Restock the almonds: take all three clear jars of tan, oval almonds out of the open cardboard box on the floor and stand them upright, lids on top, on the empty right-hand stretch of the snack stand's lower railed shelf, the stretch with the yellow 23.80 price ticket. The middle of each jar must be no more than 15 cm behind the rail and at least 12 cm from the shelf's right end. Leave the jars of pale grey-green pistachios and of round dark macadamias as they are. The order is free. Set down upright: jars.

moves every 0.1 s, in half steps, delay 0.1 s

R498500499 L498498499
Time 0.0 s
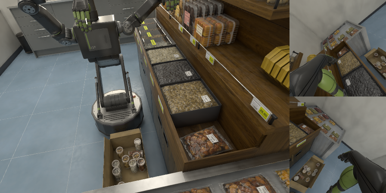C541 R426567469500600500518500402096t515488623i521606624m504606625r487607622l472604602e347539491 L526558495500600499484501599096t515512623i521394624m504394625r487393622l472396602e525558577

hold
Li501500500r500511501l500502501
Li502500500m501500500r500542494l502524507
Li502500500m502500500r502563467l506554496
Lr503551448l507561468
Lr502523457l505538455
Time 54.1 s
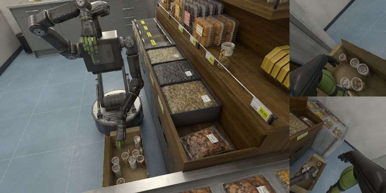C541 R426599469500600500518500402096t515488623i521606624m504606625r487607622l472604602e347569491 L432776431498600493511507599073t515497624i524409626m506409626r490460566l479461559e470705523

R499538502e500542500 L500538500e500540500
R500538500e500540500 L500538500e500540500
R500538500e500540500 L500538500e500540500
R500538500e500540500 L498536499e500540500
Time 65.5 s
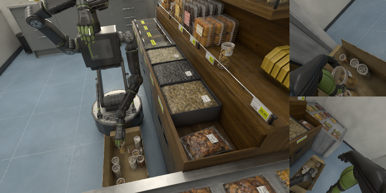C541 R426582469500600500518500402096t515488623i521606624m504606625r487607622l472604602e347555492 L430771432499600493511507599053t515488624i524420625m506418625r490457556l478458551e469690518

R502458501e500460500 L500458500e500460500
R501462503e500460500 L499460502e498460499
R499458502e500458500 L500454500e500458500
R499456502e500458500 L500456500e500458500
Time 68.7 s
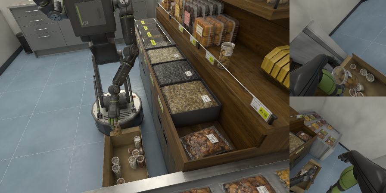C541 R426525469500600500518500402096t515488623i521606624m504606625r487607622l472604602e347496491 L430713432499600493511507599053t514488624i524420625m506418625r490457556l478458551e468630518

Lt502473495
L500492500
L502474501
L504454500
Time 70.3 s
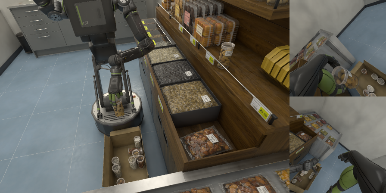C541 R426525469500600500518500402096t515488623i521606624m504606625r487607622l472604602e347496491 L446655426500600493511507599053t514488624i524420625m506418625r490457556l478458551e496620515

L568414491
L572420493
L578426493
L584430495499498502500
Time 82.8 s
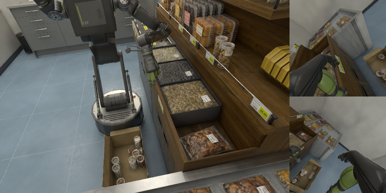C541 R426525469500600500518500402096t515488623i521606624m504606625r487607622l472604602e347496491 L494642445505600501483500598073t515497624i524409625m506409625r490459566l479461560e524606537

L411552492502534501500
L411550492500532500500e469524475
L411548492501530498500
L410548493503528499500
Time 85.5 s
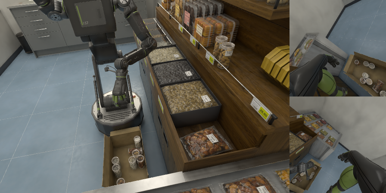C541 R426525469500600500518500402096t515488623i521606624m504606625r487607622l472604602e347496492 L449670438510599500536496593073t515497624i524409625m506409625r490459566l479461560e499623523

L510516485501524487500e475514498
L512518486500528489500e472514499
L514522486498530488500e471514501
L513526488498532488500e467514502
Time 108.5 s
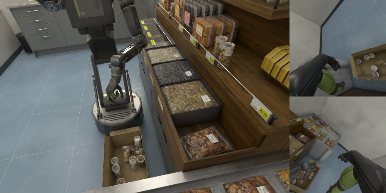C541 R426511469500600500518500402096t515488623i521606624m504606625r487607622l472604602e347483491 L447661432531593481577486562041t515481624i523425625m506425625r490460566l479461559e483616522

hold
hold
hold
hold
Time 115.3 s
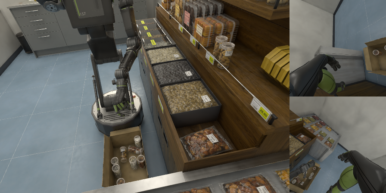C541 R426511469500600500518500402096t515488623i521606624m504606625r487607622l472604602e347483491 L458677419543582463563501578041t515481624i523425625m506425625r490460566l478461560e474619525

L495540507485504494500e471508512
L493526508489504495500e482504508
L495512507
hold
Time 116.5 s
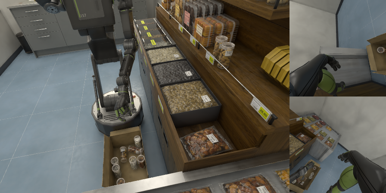C541 R426514469500600500518500402096t515488623i521606624m504606625r487607622l472604602e347485491 L457688419546576455564507576041t515481624i523425625m506425625r490460566l478461560e467623528

R499544502e499544497 L499544502e497540497
R499548502e499544497 L500548500e495540496
R499546502e499544497 L500546500e497540497
R499540502e501542498 L500540500e501540498
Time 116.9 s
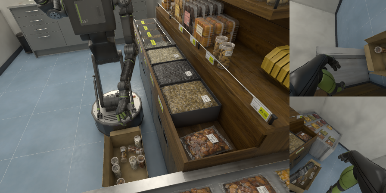C541 R426525469500600500518500402096t515488623i521606624m504606625r487607622l472604602e347494491 L457699419546576455564507576041t515481624i523425625m506425625r490460566l478461560e467632527

R499538502e500542500 L499538502e500540500
R498540504e500542500 L501540503e500542500
R498540504e500542500 L499540502e500542500
R499542502e501542498 L499540502e500542500
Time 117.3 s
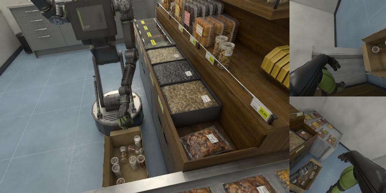C541 R426535469500600500518500402096t515488623i521606624m504606625r487607622l472604602e347506491 L457709419546576455564507576041t515481624i523425625m506425625r490460566l478461560e467643527

R499538502e501542498 L500536500e500540500
R499538502e500542500 L500538500e500540500
R499536502e500540500 L499536502e502540501
R499538502e500540500 L499538502e500540500
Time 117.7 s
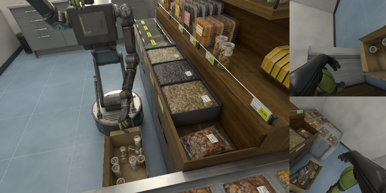C541 R426543469500600500518500402096t515488623i521606624m504606625r487607622l472604602e347513491 L457717419546576455564507576041t515481624i523425625m506425625r490460566l478461560e467650527

R499538502e500540500 L502540501e500540500
R499540502e500542500 L500538500e500542500
R499540502e500542500 L499538502e500542500
R498538504e500540500 L499538502e501542503
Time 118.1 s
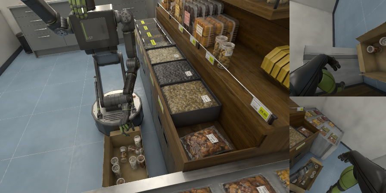C541 R426552469500600500518500402096t515488623i521606624m504606625r487607622l472604602e347522491 L457726419546576455564507576041t515481624i523425625m506425625r490460566l478461560e467659527

R498538504e500540500 L499540502e500542500
R501538503e500540500 L499538502e500540500
R501536503e500538500 L500536500e500538500
R499536502e502538501 L500534500e502540501
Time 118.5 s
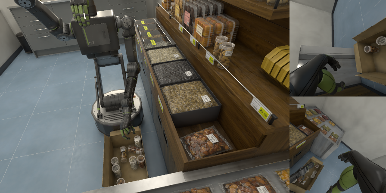C541 R426562469500600500518500402096t515488623i521606624m504606625r487607622l472604602e347533491 L457736419546576455564507576041t515481624i523425625m506425625r490460566l478461560e467670527

R499528502e501538503 L500528500e505542504
R499518502e503530503 L499518502e507536505
R499508502 L499508502e503518503
hold
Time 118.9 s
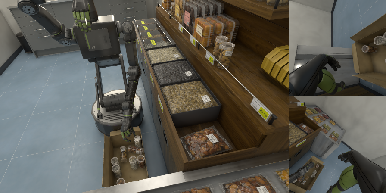C541 R426567469500600500518500402096t515488623i521606624m504606625r487607622l472604602e347539491 L457741420546576455564507576041t515481624i523425625m506425625r490460566l478461560e468678528

hold
hold
hold
hold
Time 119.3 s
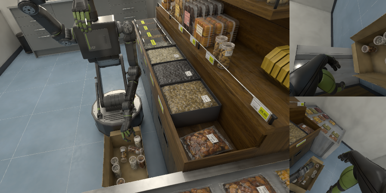C541 R426567469500600500518500402096t515488623i521606624m504606625r487607622l472604602e347539491 L457741420546576455564507576041t515481624i523425625m506425625r490460566l478461560e467677528

hold
R499502502 L500502500
R499510502e500510500 L500508500e500510500
R499520502e500522500 L500518500e502522501
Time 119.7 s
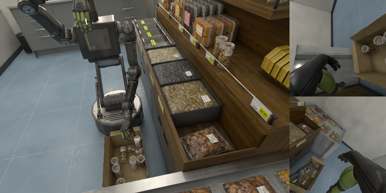C541 R426568469500600500518500402096t515488623i521606624m504606625r487607622l472604602e347539491 L457741419546576455564507576041t515481624i523425625m506425625r490460566l478461560e467677528

R499528502e502532501 L499530502e502532501
R499536502e500538500 L500538500e500538500
R499544502e500542500 L500544500e498542499
R499552502e499544497 L500552500e494542498
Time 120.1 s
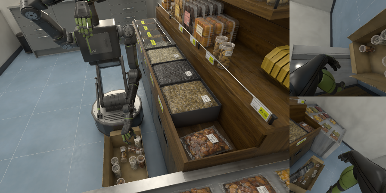C541 R426577469500600500518500402096t515488623i521606624m504606625r487607622l472604602e347548491 L457750419546576455564507576041t515481624i523425625m506425625r490460566l478461560e467686527

R499550502e499544497 L499550502e494542498
R500544500e501542498 L500542500e500542500
R500538500e500542500 L500538500e502542501
R499540502e500542500 L502540501e502542501
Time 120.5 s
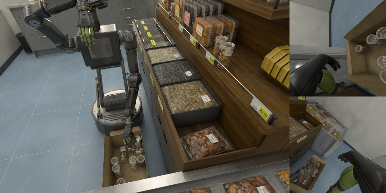C541 R426586469500600500518500402096t515488623i521606624m504606625r487607622l472604602e347555491 L457760419546576454564507576041t515481624i523425625m506425625r490460566l478461560e467693527

R499538502e500540500 L501538503e501542503
R499538502e500540500 L499538502e499540502
R499536502e500540500 L500538500e500540500
R500540500e500540500 L500540500e500540500
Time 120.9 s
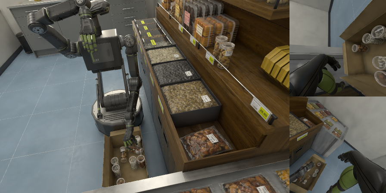C541 R426595469500600500518500402096t515488623i521606624m504606625r487607622l472604602e347564491 L457769420546576455564507576041t515481624i523425625m506425625r490460566l478461560e467702527

R500538500e502540501 L500538500e502540501
R499538502e500540500 L500538500e500540500
R499540502e500540500 L500538500e500540500
R500540500e500540500 L500538500e500540500
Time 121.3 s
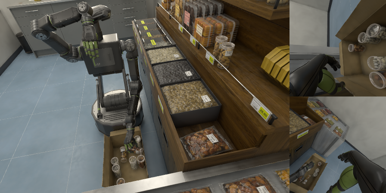C541 R426605469500600500518500402096t515488623i521606624m504606625r487607622l472604602e347576491 L457779419546576455564507576041t515481624i523425625m506425625r490460566l478461560e467713527

R500538500e500540500 L500538500e500540500
R500538500e500540500 L500540500e500540500
R499538502e500540500 L500538500e500540500
R499536502e500540500 L500534500e501540503
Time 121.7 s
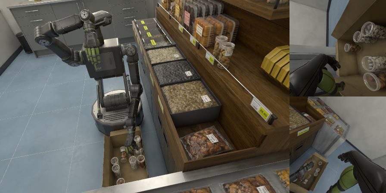C541 R426614469500600500518500402096t515488623i521606624m504606625r487607622l472604602e347584491 L457788419546576454564507576041t515481624i523425625m506425625r490460566l478461560e467722527

R500538500e500540500 L499538502e500540500
R500536500e500540500 L500538500e500540500
R500530500e503538503 L500532500e503542503
R500520500e503532503 L500520500e507536505
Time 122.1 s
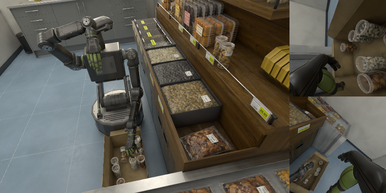C541 R426621469500600500518500402096t515488623i521606624m504606625r487607622l472604602e347591491 L457795419546576455564507576041t515481624i523425625m506425625r490460566l478461560e467729527

R499510502e501516503 L500510500e505520504
hold
hold
hold
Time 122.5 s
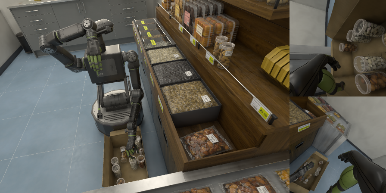C541 R426623469500600500518500402096t515488623i521606624m504606625r487607622l472604602e347595492 L457797419546576455564507576041t515481624i523425625m506425625r490460566l478461560e468734528

hold
hold
R500500500
hold
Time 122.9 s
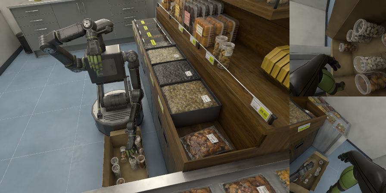C541 R426623469500600500518500402096t515488623i521606624m504606625r487607622l472604602e347595491 L457797419546576455564507576041t515481624i523425625m506425625r490460566l478461560e468734528

hold
hold
hold
hold
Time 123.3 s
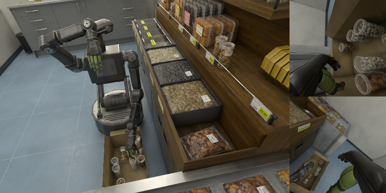C541 R426623469500600500518500402096t515488623i521606624m504606625r487607622l472604602e347595491 L457797419546576455564507576041t515481624i523425625m506425625r490460566l478461560e468734528

hold
hold
hold
hold
hold
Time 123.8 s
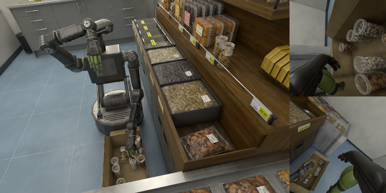C541 R426623469500600500518500402096t515488623i521606624m504606625r487607622l472604602e347595491 L457797419546576455564507576041t515481624i523425625m506425625r490460566l478461560e467734528

hold
hold
hold
hold
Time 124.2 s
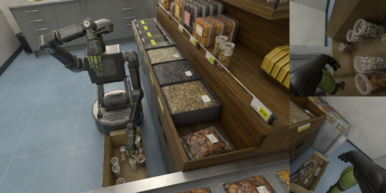C541 R426623469500600500518500402096t515488623i521606624m504606625r487607622l472604602e347595491 L457797419546576455564507576041t515481624i523425625m506425625r490460566l478461560e467734528

hold
hold
hold
hold
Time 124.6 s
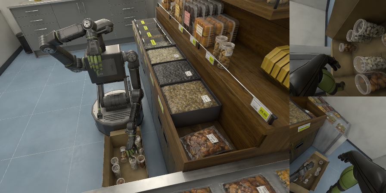C541 R426623469500600500518500402096t515488623i521606624m504606625r487607622l472604602e347595491 L457797419546576455564507576041t515481624i523425625m506425625r490460566l478461560e467734528

hold
hold
hold
hold
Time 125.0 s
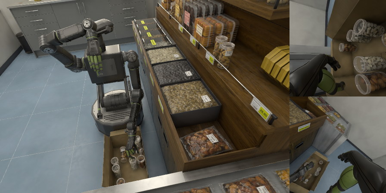C541 R426623469500600500518500402096t515488623i521606624m504606625r487607622l472604602e347595491 L457797419546576455564507576041t515481624i523425625m506425625r490460566l478461560e467734528

hold
hold
hold
hold
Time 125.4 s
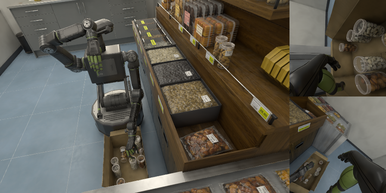C541 R426623469500600500518500402096t515488623i521606624m504606625r487607622l472604602e347595491 L457797419546576455564507576041t515481624i523425625m506425625r490460566l478461560e467734528

hold
hold
hold
hold
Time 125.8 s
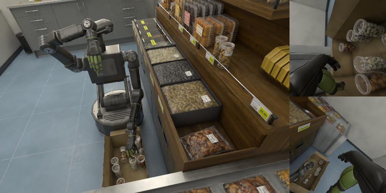C541 R426623469500600500518500402096t515488623i521606624m504606625r487607622l472604602e347595491 L457797419546576455564507576041t515481624i523425625m506425625r490460566l478461560e467734528

hold
hold
hold
hold
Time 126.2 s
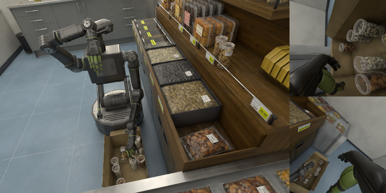C541 R426623469500600500518500402096t515488623i521606624m504606625r487607622l472604602e347595491 L457797419546576455564507576041t515481624i523425625m506425625r490460566l478461560e467734528

hold
hold
hold
hold
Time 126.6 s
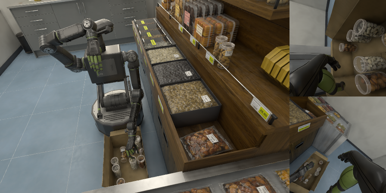C541 R426623469500600500518500402096t515488623i521606624m504606625r487607622l472604602e347595491 L457797419546576455564507576041t515481624i523425625m506425625r490460566l478461560e467734528

hold
hold
hold
hold
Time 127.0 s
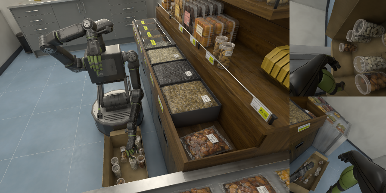C541 R426623469500600500518500402096t515488623i521606624m504606625r487607622l472604602e347595491 L457797419546576455564507576041t515481624i523425625m506425625r490460566l478461560e467734528

hold
hold
hold
hold
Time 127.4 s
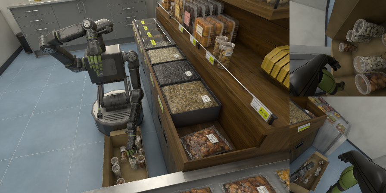C541 R426623469500600500518500402096t515488623i521606624m504606625r487607622l472604602e347595491 L457797419546576455564507576041t515481624i523425625m506425625r490460566l478461560e467734528

hold
hold
hold
hold
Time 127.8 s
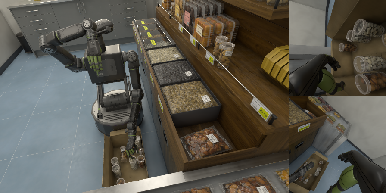C541 R426623469500600500518500402096t515488623i521606624m504606625r487607622l472604602e347595491 L457797419546576455564507576041t515481624i523425625m506425625r490460566l478461560e467734528

hold
hold
hold
hold
hold
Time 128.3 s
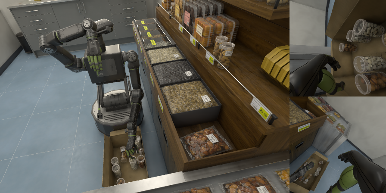C541 R426623469500600500518500402096t515488623i521606624m504606625r487607622l472604602e347595491 L457797419546576455564507576041t515481624i523425625m506425625r490460566l478461560e467734528

hold
hold
hold
hold
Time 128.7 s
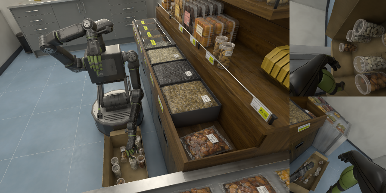C541 R426623469500600500518500402096t515488623i521606624m504606625r487607622l472604602e347595491 L457797419546576455564507576041t515481624i523425625m506425625r490460566l478461560e467734528

hold
hold
L500498500e519496495
Le534492490
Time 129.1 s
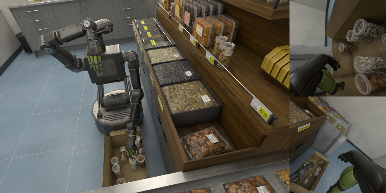C541 R426623469500600500518500402096t515488623i521606624m504606625r487607622l472604602e347595491 L457797419546576455564507576041t515481624i523425625m506425625r490460566l478461560e469733527

L503496499e535490488
L503496499e534488486
L503498499e535488484
L503498499498498499500e534486481
